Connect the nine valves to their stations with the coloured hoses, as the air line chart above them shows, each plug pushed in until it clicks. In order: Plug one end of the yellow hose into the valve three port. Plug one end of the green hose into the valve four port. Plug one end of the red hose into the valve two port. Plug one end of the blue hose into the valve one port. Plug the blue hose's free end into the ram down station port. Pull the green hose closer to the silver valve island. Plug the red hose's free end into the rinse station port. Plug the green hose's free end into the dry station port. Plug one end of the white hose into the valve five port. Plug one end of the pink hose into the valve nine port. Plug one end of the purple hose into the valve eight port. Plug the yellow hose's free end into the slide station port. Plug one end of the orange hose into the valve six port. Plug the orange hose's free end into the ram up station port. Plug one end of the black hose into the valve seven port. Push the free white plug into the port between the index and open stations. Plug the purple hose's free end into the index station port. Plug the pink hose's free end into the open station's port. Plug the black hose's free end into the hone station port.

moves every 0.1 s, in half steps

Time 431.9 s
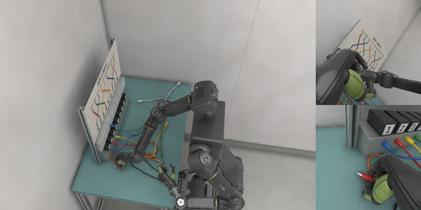C550 R427939485468592479444500583004t517534606i518562606m506543574r490540566l479539560e494872537 L505875454510490599587549496017t517475606i517431608m506456575r490460566l479461559e595894407

R500502502t502512493i503487494m500500497r500500497l500500498
R500496502t503522486i504479487r500500497
R502486502t503523485i504478486m500500497r500500497l501500497
R500474502m500500497r500500497l501501497
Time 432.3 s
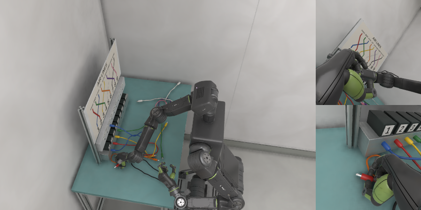C550 R427938485468592479444500583001t518536605i520560606m506544571r490540564l478539558e493872538 L505875454510490599587549496017t517475606i517431608m506456575r490460566l479461559e595894407

R500462502t503522486i503478486m500500497
R500454502t503518489i504481489m500500497r500500497l501501498
R502452502t502514492i502485492m500500497r500500497l500500498
R502456502t502510494i502489494m500500497l500500498
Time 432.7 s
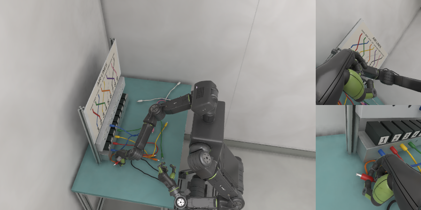C550 R427929485468592478444500583001t518536606i520560608m506544567r490540560l479540554e491867540 L505875454510490599587549496017t517475606i517431608m506456575r490460566l479461559e595894407

R500464502m500500497r500501497l500500498
R500478502m500500497l500501498
hold
hold
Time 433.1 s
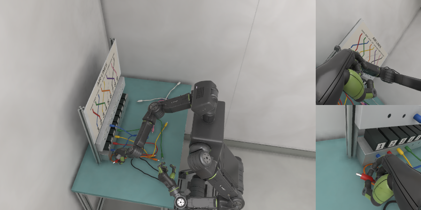C550 R427924485468592478444500583001t518536606i519560608m506544564r490541557l478541552e490865541 L505875454510490599587549496017t517475606i517431608m506456575r490460566l479461559e595894407

Rm500501499r500501499l500501499
R502498502
R505490505494504499500t502511493i501488493m500501499
R510482510487510494500t502513493i502487493r499501499
R513472516480516491500e502504530
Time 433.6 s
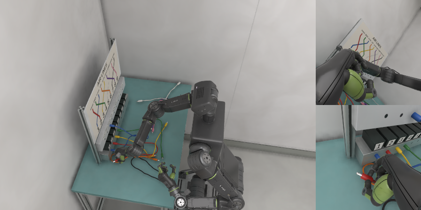C550 R427923485469592476446503584001t518536605i518560607m506545563r490542556l478542551e490865543 L505875454510490599587549496017t517475606i517431608m506456575r490460566l479461559e595894407

R516466519474520491500t502514493e501502538
R520458523468522490500t502514492i498486492r500501500e497484549
R524450528465524488500t503516491i497485491e499480559
R528440531459530487500t504517489i497484490e506490566
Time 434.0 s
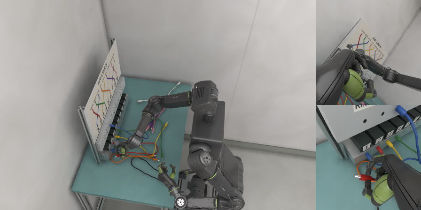C550 R431915489470588462461525588001t517536606i524559608m506545562r490543556l478542551e490863554 L505875454510490599587549496017t517475606i517431608m506456575r490460566l479461559e595894407

R529432537455534486500t504520487i499482488e513502571
R522428541455536490500t504521486i504480487
R508434543458538493500t504523484i505478485
R485454539465536496500t504525482i505477483
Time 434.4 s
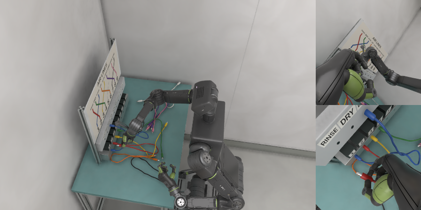C550 R436901496464574444486556582001t518536606i519559608m506545562r490543556l478542551e493863568 L505875454510490599587549496017t517475606i517431608m506456575r490460566l479461559e595894407

R463478533469534500500
R458494524476532500500t504523484i505478484
R463502519480528502500t503519488i504481488m500501499r500501499l500500499
R472502511484522503500t502515491i503485491m500501498r500501498l500501498
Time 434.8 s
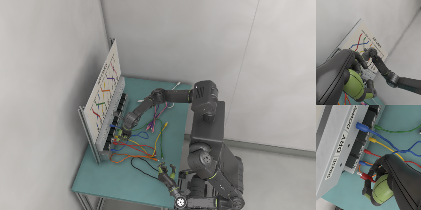C550 R427896503448561440507573568001t518537606i518559608m506545562r490543556l478542551e495866571 L505875454510490599587549496017t517475606i517431608m506456575r490460566l479461559e595894407

R477502510490516502500t502511494i502489494l500500499
R489500506494510501500m500499500
Rr500500501
hold
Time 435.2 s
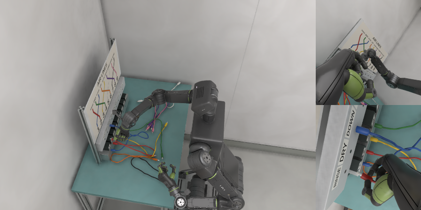C550 R423897504443557441512577563001t518536606i518559608m506545561r490544555l478542550e495867571 L505875454510490599587549496017t517475606i517431608m506456575r490460566l479461559e595894407

hold
hold
hold
R494496501500494498500
R486496503499486496500
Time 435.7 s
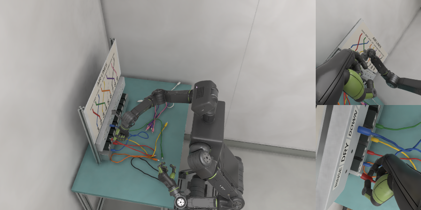C550 R422897504445558440511576564001t518536606i518559608m506545561r490544555l478542550e495866570 L505875454510490599587549496017t517475606i517431608m506456575r490460566l479461559e595894407

R482496503499482494500
R483496505499482492500
R484494503499482494500
R486494503497486496500
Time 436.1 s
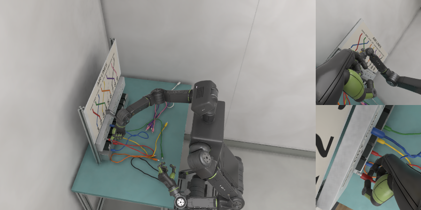C550 R419897504457560433506577564001t518536606i518559608m506545561r490544555l478542550e494864569 L505875454510490599587549496017t517475606i517431608m506456575r490460566l479461559e595894407

R492496501498492498500
hold
hold
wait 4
R501498504
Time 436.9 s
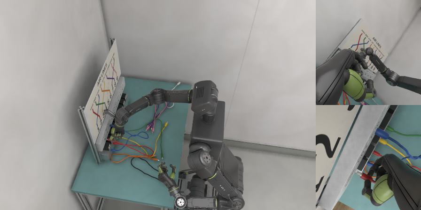C550 R418896504459560431505577564001t518536606i518559608m506545561r490544555l478542550e493863569 L505875454510490599587549496017t517475606i517431608m506456575r490460566l479461559e595894407

R499500504
R496498503
R494498503
R494498503
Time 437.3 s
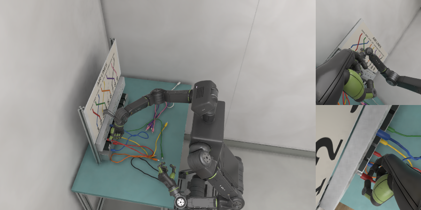C550 R417897504459560431505577564001t518536606i518559608m506545561r490544555l478542550e493863568 L505875454510490599587549496017t517475606i517431608m506456575r490460566l479461559e595894407

R496498503
R498496502
hold
R500496502500500500500
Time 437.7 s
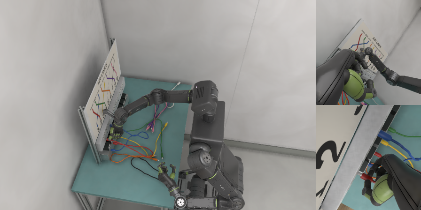C550 R416897505459560431505577564001t518536606i518559608m506545561r490544555l478542550e493863568 L505875454510490599587549496017t517475606i517431608m506456575r490460566l479461559e595894407

hold
Rt501514492i503486492m500500501r500499500l501500501
R498498502500502500500t502517490i504484490
R494498503498504502500t502519488i504481488
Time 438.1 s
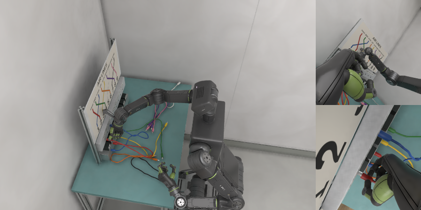C550 R416897505458560431506577564001t518536606i518559608m506545562r490543556l478542550e493862568 L505875454510490599587549496017t517475606i517431608m506456575r490460566l479461559e595894407

R491496504492504503500t503522485i505479485
R487494505486502503500t503524483i505477483
R487492506480500504500t504524482i506476482
R487492505480500502500t504524483
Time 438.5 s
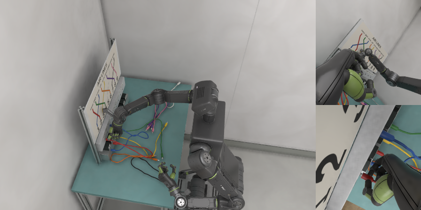C550 R415896505457553427505582556000t517537606i518560608m506545562r490543556l478542551e494864569 L506875454510490599587549496017t517475606i517431608m506456575r490460566l479461559e595894407

R487488505494500501500
R487486505511500502500
R486488503525500502500
R486492503533500500500
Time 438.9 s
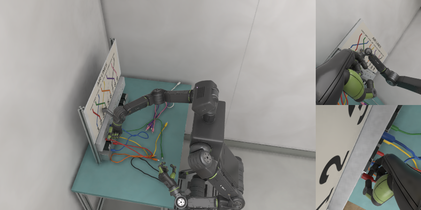C550 R414896505457557430506579561000t517538606i518560608m506545562r490543556l478542551e493862567 L506875454510490599587549496017t517475606i517431608m506456575r490460566l479461559e595894407

R484496501536500499500
R484498501536500499500
R482492503530500498500
R484488503520498500500
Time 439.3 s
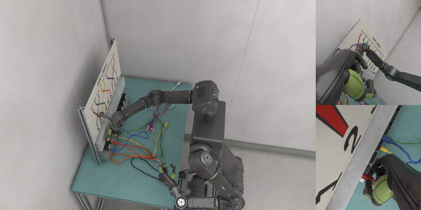C550 R413897506458573446508562578000t516538606i518560608m506545562r490543556l478542551e489856558 L506875454510490599587549496017t517475606i517431608m506456575r490460566l479461559e595894407

R487484505500498502500
R485482505483500505500
R483486505470500505500
R483490505465500507500
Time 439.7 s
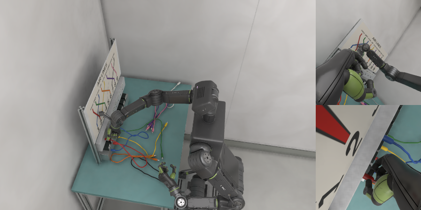C550 R413896505458568440508568572000t516538606i518561609m506545562r490543556l478542551e490857561 L506875454510490599587549496017t517475606i517431608m506456575r490460566l479461559e595894407

R483492505463498507500
R481492506463498507500
R481490506475500507500
R478486504
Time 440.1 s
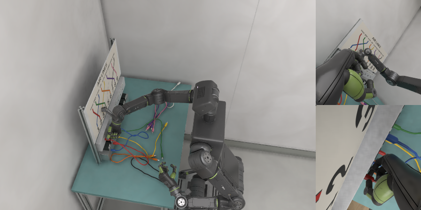C550 R413896505457552426507583555000t515538606i518561609m506545562r490543556l478542551e493863568 L506875454510490599587549496017t517475606i517431608m506456575r490460566l479461559e595894407

R478484504505500503500
R480482504515500503500
R488488502517500505500e491486483
R494494503515502505500
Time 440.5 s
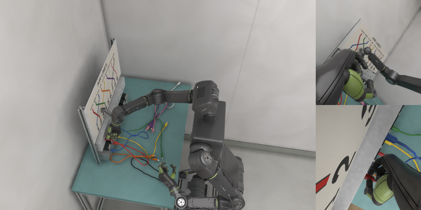C550 R412896505456557430507579561000t515539605i518562609m506545562r490543556l478542551e492862566 L506875454510490599587549496017t517475606i517431608m506456575r490460566l479461559e595894407

R500498502509504506500
R506502501505504505500
R506504501501502504500
R506502501500502502500
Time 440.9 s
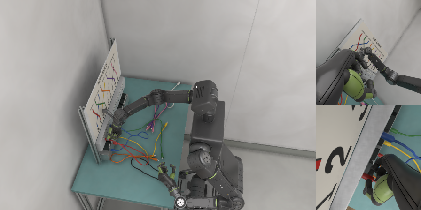C550 R413896505452558434506577564000t516539606i518561609m506545562r490543556l478542551e493862567 L505875454510490599587549496017t517475606i517431608m506456575r490460566l479461559e595894407

Rt504521485i505477484
Rt505523482i506475481
hold
Rt504523482
Rt503518487i504480487
Rt501507496i501492496
Rt500499500i500501500
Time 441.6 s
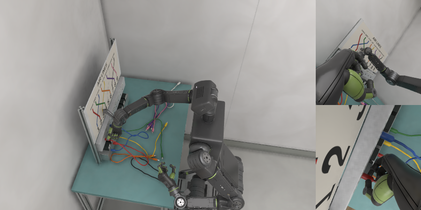C550 R413896505452558435506577564000t517537606i518561608m506545562r490543556l478542551e493863567 L505875454510490599587549496017t517475606i517431608m506456575r490460566l479461559e595894407

Rt500497500i500503500
Rt500495500i500505500
Rt500489501i499510499m500499505r500498504l500498504
R502498502t500488501i499507499m500499506r500499504l500499503
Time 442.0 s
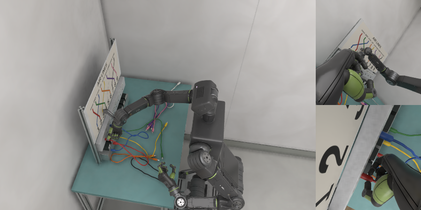C550 R413897505452558435506577564009t517531606i518566608m506544563r490542556l478542551e493863567 L505875454510490599587549496017t517475606i517431608m506456575r490460566l479461559e595894407

Rt500492501i499503499m500500506r500498507l501498506
Rt500498500m500500506l500499502
Ri500499500m500500506r500500504l500500502
Rr500500502l500500502
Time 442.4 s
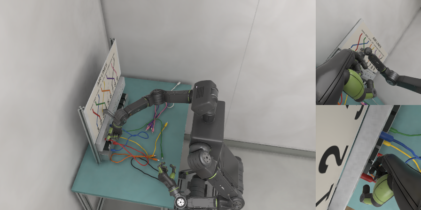C550 R413897505452558435506577564017t517524607i517569607m506544572r490541563l478540556e493863567 L505875454510490599587549496017t517475606i517431608m506456575r490460566l479461559e595894407

Rr500500502
hold
Rr500500502l500500502
R503496504
R510488512500496500500
